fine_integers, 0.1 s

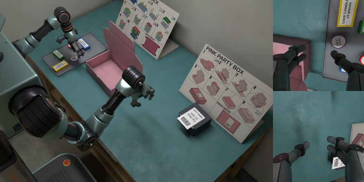R 523 -206 167, 29 5 -96, 96 -1 29, 40, tips 0 -29 145, 12 28 146, -12 28 146. L 481 319 111, 6 -22 -97, 2 97 -22, 57, tips 0 37 146, 12 -37 147, -12 -36 147. Base. Camera -4 -785 1231, 40 47 -79, 77 -64 0
52290,-20642,16733,20888,20759,3629,3973,0,-2908,14536,1152,2764,14639,-1151,2787,14625,48142,31862,11090,186,30652,-3454,5681,0,3749,14577,1151,-3652,14713,-1152,-3632,14687,0,0,0

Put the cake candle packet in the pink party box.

52327,-20654,16715,20887,20755,3627,4044,0,-2937,14542,1152,2761,14645,-1152,2783,14631,42783,34600,10361,-230,31123,-1810,5859,0,3834,14577,1151,-3760,14712,-1151,-3739,14686,-4,-2,-1
